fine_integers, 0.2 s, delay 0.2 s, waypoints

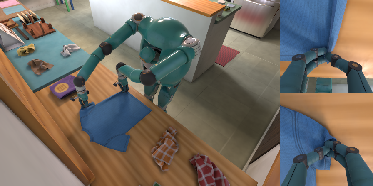R 630 -141 795, 10 1 -100, 5 -100 -1, 0, tips 0 -1 140, 12 4 144, -12 5 143. L 327 -78 795, 0 0 -100, 3 -100 0, 0, tips 0 5 141, 12 -6 143, -12 -7 143. Base. Camera 820 681 1761, -44 -50 -74, -75 66 0
63047,-14051,79461,-31281,-787,-1554,0,0,-73,13997,1152,425,14400,-1151,513,14256,32670,-7785,79475,31363,531,16,0,0,519,14065,1151,-648,14339,-1152,-693,14350,0,0,0

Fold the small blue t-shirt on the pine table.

62938,-13572,79071,-31271,-738,-1461,0,0,1727,12966,1152,-1222,13488,-1152,-1049,13559,32762,-7264,79183,31401,543,11,0,0,-1387,12981,1152,978,13554,-1152,907,13650,17,-28,-3
